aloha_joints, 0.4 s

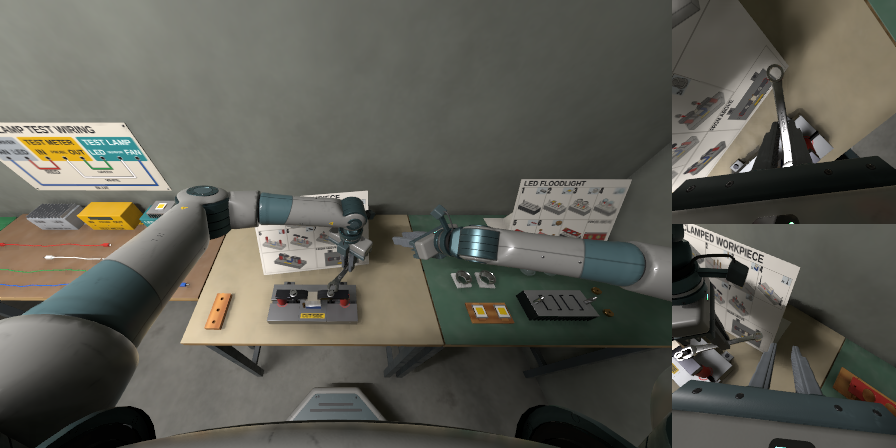R joints 64 62 -91 130 -153 49 58, 579 -213 227, 61 36 -70, 50 -87 0, 28. L joints 72 10 -98 91 -109 79 47, 545 -45 117, 0 0 -100, -60 -80 0, 17. Torso joints 930. Base. Head 0 48. Camera 136 -3 794, 67 0 -75, 0 -100 0
[1.256, 0.174, -1.712, 1.592, -1.897, 1.386, 0.829, 0.13, 1.117, 1.083, -1.587, 2.268, -2.667, 0.853, 1.006, 0.22, 0.930, 0.000, 0.000, 0.000, -0.003, 0.838]

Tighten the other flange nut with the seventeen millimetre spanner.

[1.256, 0.180, -1.713, 1.611, -1.898, 1.391, 0.841, 0.00, 1.116, 1.083, -1.587, 2.272, -2.669, 0.857, 1.008, 0.22, 0.930, 0.000, 0.000, 0.000, -0.003, 0.838]
